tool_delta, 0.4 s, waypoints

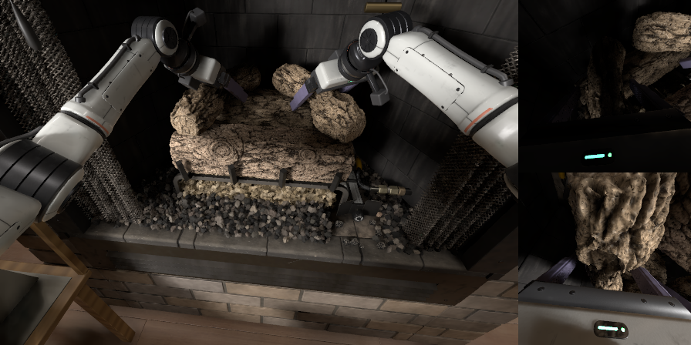R 153 260 615, -20 70 68, -92 9 -37, 118. L -99 253 659, 34 64 69, 86 8 -50, 118. Base. Head 6 40. Camera 1067, 0 64 76, 100 0 0

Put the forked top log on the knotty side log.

R491498499498494500499 L505500498497505498500 B500500500
